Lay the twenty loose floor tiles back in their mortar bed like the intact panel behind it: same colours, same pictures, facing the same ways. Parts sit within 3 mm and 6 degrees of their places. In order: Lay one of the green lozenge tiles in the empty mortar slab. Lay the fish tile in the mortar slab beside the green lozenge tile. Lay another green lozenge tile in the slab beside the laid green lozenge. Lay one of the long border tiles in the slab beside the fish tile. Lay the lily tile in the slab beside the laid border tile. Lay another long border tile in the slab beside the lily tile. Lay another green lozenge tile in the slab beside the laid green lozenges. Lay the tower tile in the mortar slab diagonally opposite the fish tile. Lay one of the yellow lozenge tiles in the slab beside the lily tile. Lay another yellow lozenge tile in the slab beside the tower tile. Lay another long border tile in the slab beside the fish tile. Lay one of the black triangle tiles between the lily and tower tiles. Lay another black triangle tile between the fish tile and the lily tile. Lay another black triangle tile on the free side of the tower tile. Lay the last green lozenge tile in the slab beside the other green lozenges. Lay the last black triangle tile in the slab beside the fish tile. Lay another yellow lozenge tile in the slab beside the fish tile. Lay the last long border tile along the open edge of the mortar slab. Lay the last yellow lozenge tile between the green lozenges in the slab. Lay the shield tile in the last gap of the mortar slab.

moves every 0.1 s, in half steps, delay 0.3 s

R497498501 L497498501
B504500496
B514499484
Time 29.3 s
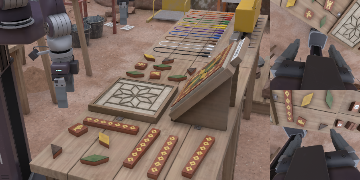C527 R439635501499600501496501400094e420515526 L483616646500600500496500400094e438506656

R501498503 L501500503 B528498469
B541497454
B550497443
B556496436
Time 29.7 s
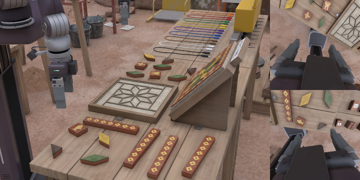C527 R438634499500600501493501400094e421515525 L486615643501600500493500400094e441506654

B558495434
B557495435
B551496442
B542497452
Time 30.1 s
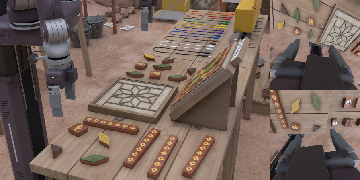C527 R440635486499600501477501403094e425515516 L511616621500600500477500403094e464506641

B530498466
B516499482
hold
hold
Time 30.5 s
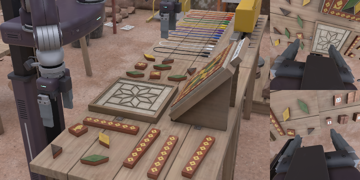C527 R438635474500600501462501408094e428515506 L529616596500600500462500408094e488506622

hold
hold
hold
hold
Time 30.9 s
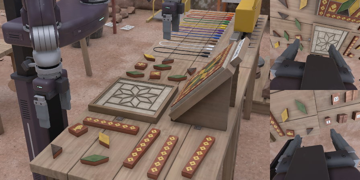C527 R436634474500600501460501408094e428515504 L530615593501600500460500408094e492505618

hold
hold
hold
hold
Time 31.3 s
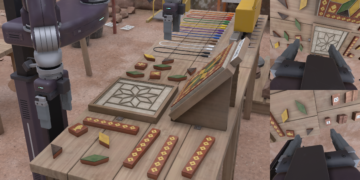C527 R437635473500600501460501408094e429515503 L531616593500600500460500408094e492506618

hold
hold
Re504496491 Le500502500
hold
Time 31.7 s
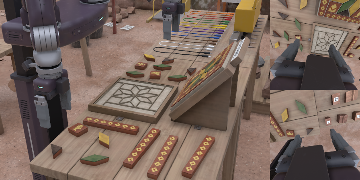C527 R437635473500600501460501408094e428515503 L530616593500600500460500408094e492506618

R498498504500500500471 L498498504500500500460
R498498510500496500500 L497500512500500500460
R501498518500488500500 L496502524500502500460
R502506533500478500500 L496512546500504500485
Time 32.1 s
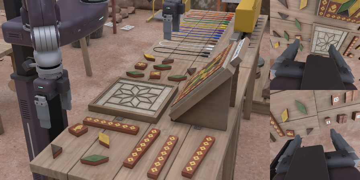C527 R437635473500600501460501408094e429514502 L530616593500600500460500408094e492506618

R504514549500466500500 L495528565498504499500
R504530564500456500500 L493552579500506500500
R504546573498448499500 L492574588500506500500
R506554570498448499500 L492582583500506500500
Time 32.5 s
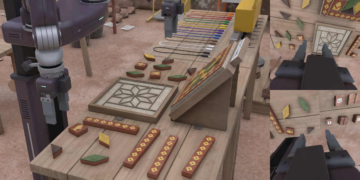C527 R437636478499600501471501404065e429514503 L530618599500600500458500409049e492506620

R505550561500456500500 L493578570
R503548555500462500500 L493576564501504498500
R502556559500458500500 L493584569501506498500
R503564566499454502500 L492594577501506498500
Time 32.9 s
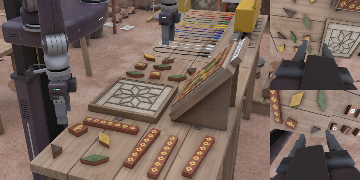C527 R439645491500600500506500400065e434518503 L529633616500600499455499411049e500511626

R504566573500448500500 L493598586501506498500
R506560576500444500500 L493596590501506498500
R506548574500446500500 L492580592500506500500
R503536571500450500500e569562490 L489562589500508500500e495562576
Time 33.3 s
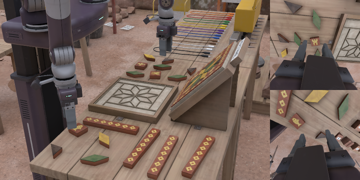C527 R439658504499600500536501407065e440529501 L528651630500600499452500413049e511524632

R502518553499462497500e558544489 L493534569e476538559
R498508536501474498500 L496514546499504497500e480520539
R500502515 L501500524e492506520
R500500506 Le490502509
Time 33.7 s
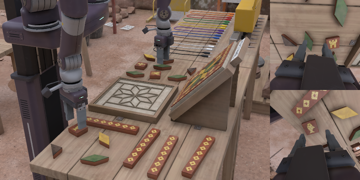C527 R441667518498600500568501427065e452542501 L526667649500600500447500415049e518539646

R499498502500500500500 L501498503
R498498499 Le494502500
Le494502500
L500498500500500500500
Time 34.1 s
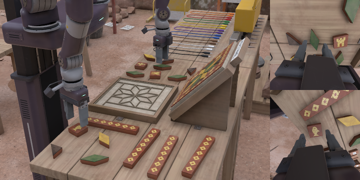C527 R441668521499600500574501432065e457546501 L526668653501600500446501416049e516541652

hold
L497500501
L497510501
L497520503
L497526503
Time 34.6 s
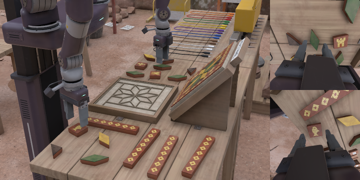C527 R441668521499600500574501433065e457545501 L526668653501600500446500416049e516541652

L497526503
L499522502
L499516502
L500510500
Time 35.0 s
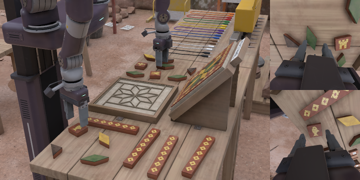C527 R441668521499600500574501432065e457545501 L526672653500600500446500416049e517545652

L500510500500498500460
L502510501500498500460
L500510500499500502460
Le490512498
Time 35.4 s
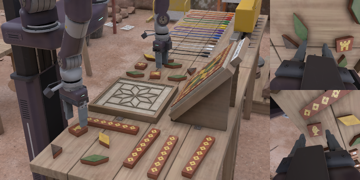C527 R441668521499600500574501432065e457546501 L526674653501600500447501415050e517548652

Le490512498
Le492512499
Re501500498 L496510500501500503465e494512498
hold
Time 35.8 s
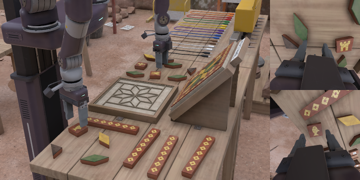C527 R441668521499600500574501432065e457546501 L526674653501600500447501415049e516548652

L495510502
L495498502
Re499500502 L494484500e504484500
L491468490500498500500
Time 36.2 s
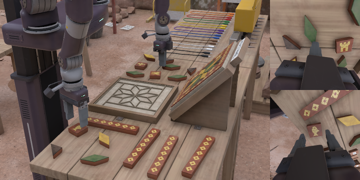C527 R441668521499600500574501432065e457546501 L526674653502600500447501415000e514548652

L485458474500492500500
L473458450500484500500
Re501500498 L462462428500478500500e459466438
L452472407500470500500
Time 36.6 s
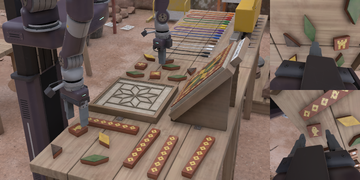C527 R441668521499600500574501432065e457545501 L525670652501600500448501414000e514545651

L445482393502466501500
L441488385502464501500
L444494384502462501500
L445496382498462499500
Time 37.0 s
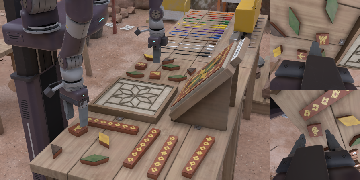C527 R441668521499600500574501432065e457546501 L517663636501600500464500407000e507538640

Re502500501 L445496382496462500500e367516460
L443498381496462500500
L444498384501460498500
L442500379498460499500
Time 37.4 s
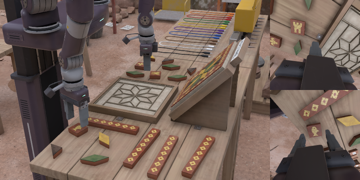C527 R441668521499600500574501432065e457546501 L505663612501600501490501401000e501536616

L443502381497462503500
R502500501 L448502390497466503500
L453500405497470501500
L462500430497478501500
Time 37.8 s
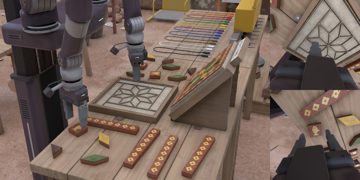C527 R441668521499600500574501432065e457546501 L494662587502600501517501401000e480539607

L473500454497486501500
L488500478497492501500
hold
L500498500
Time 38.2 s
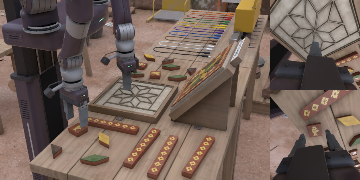C527 R441668521499600500574501432065e457546501 L485663570501600501535501406000e472542597

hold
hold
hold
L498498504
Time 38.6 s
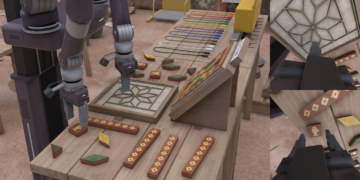C527 R441668521499600500574501432065e457546501 L484663567501600500537500407000e472543595

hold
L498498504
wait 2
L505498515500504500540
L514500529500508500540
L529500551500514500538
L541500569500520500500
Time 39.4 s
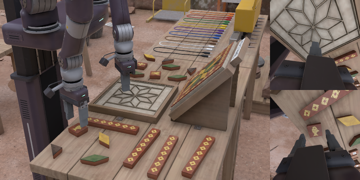C527 R441668521499600500574501432065e457546501 L484663568501600500537500407000e471543596

L555502592500528500500
Re501500498 L565506611500534500500e550496562
L570506620501538498500
L571508622503538499500
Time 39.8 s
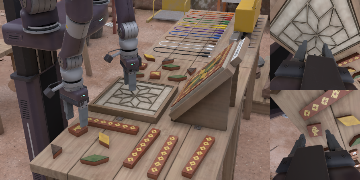C527 R441668521499600500574501432065e457546501 L490663577501600500528500404050e476541600

L570508620503538499500
L571508618503538499500
Re501500498 L572508618503538499500e555510583
L573508621502538501500e551514586
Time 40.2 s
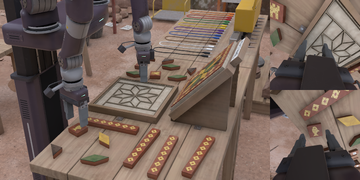C527 R441668521499600500574501432065e457546501 L504664600501600500503500400050e488540613

Re503500499 L572508620502536501500e543516589
L571506618501536498500
L567504612501534498500
L557502597503530499500
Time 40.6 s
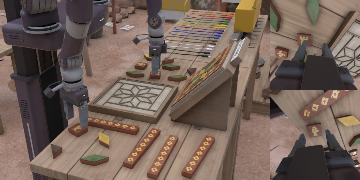C527 R441668521499600500574501432065e457546500 L519667624500600500476500403050e501542630

L542500571503522499500
L527498546503514499500
L512498522
L503498508
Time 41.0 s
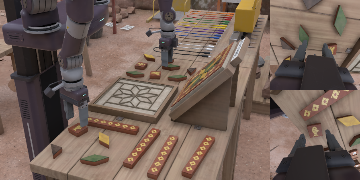C527 R441668521499600500574501432065e457546500 L532668646500600499454499411050e508545646

hold
hold
hold
hold
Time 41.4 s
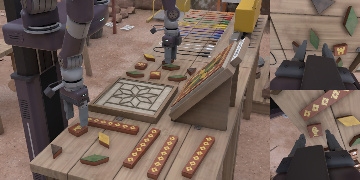C527 R441668521499600500574501432065e457546500 L536668652500600500449500414050e509546650

hold
L498498499
hold
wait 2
L499510502
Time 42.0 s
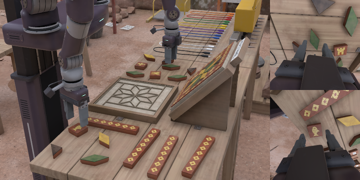C527 R441668521499600500574501432065e457546500 L536668652500600500449501414050e509546650

L501522503500498500500
L501528503500496500500
L499528502500494500500
L499522502
L500516500
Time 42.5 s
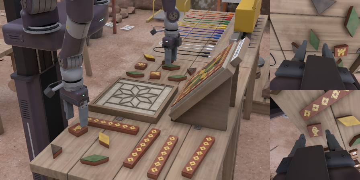C527 R441668521499600500574501432065e457546500 L536670652500600501449500414050e510548650

hold
L497502501500500500460
L497500501500500500460
L497500501500500500464
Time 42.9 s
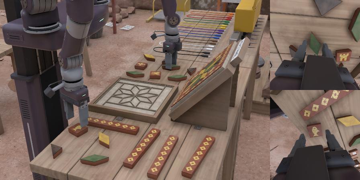C527 R441668521499600500574501432065e457546500 L537675652500600501451500413050e511553650

hold
L498496499
L498486499
L496472498
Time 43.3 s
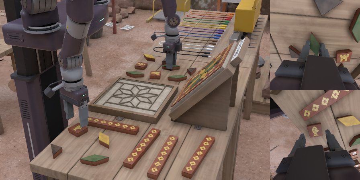C527 R441668521499600500574501432065e457546500 L537676652500600501452501413033e511553650

L490460487500496500500
L480456470500490500500
L467458448500484500500
L454464429500478500500
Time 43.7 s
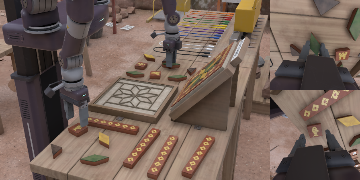C527 R441668521499600500574501432065e457546500 L536672652500600501452501412033e511551650

L441472407500472500500
L432482392498468499500
L428488386498466499500
L426494385498466499500
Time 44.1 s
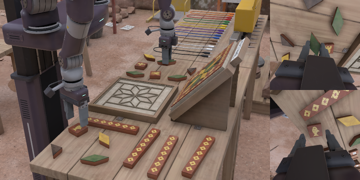C527 R441668521499600500574501432065e457546500 L529664640501600501464502407033e506542643

L426498385497466501500
L426500385497466501500
L426502385496464500500
L427502383496464500500
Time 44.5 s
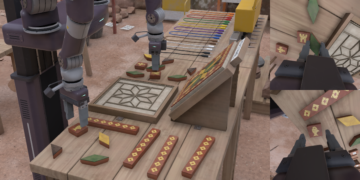C527 R441668521499600500574501432065e457546500 L515662616502600502487502401033e497538626

L427502383496464500500
L428502386497466501500
L433502395497468501500
L439502406497472503500
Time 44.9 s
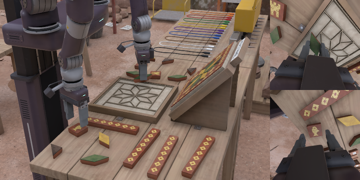C527 R441668521499600500574501432065e457546500 L500662592502600501512501401033e486539610

L456500432497480503500
L473500456497486501500
L486498481
Re502500501 L494498493e492506508
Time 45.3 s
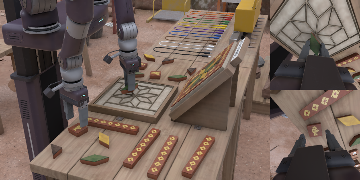C527 R441668521499600500574501432065e457546500 L487663571501600501533500406033e475541597

hold
hold
hold
R499510502 L500506500
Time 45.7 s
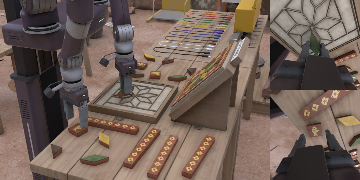C527 R441668521499600500574501432065e457546501 L484663567501600500537500407033e472543595

R499522502 L501514498497498501500
R498528504 L500522500
R499526502500498500500 L501526503
R499520502 L499524502
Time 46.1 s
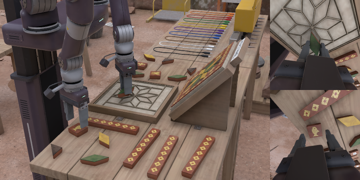C527 R441669521499600500574501432065e458547500 L484664567501600500537500407033e472544595

R498514504 L499516502
R499508502 L499506502
R499502502500500500460 L498502504500500500510
R498500504500500500460 L499500502500500500506
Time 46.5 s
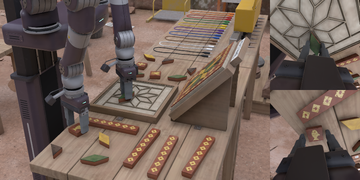C527 R441675521499600501574501433065e458553499 L484669567500600499538499407033e473548594

R498498504500500500460
R499498502500500500490
R499496502500500500490 L498496504
R499484502500500500490 L498484504
